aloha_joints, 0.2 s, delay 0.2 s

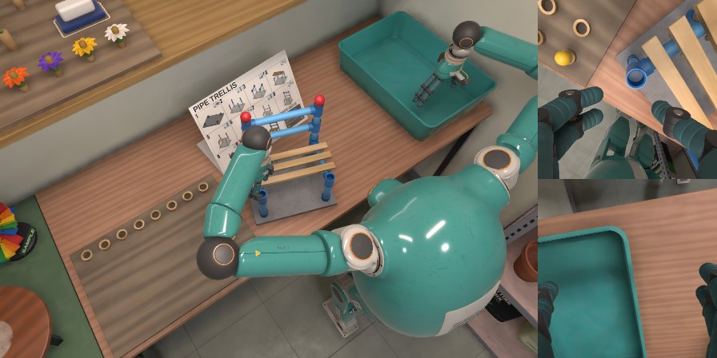R joints 89 96 -52 116 112 -102 -45, 375 -341 1099, 0 0 -100, 0 100 0, 126, tips 0 -75 146, 12 74 147, -12 74 147. L joints 124 99 -94 123 -66 91 -5, 353 323 1079, -1 1 -100, 60 -80 -1, 44, tips 0 31 145, 12 -30 146, -12 -30 146. Torso joints 464. Base. Camera -145 527 2093, 44 -20 -88, -47 -88 -3
[2.162, 1.732, -1.640, 2.155, -1.157, 1.587, -0.090, 0.35, 0.000, 0.031, 0.145, 0.012, -0.030, 0.146, -0.012, -0.030, 0.146, 1.561, 1.678, -0.912, 2.020, 1.953, -1.773, -0.778, 1.00, 0.000, -0.075, 0.146, 0.012, 0.074, 0.147, -0.012, 0.074, 0.147, 0.464, 0.000, 0.000, 0.000]

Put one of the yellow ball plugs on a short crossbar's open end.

[2.015, 1.983, -1.696, 2.225, -1.291, 1.507, -0.318, 0.35, 0.000, 0.031, 0.145, 0.012, -0.030, 0.146, -0.012, -0.031, 0.146, 1.560, 1.678, -0.912, 2.020, 1.952, -1.773, -0.777, 1.00, 0.000, -0.075, 0.146, 0.012, 0.074, 0.147, -0.012, 0.074, 0.147, 0.464, 0.000, 0.000, 0.000]
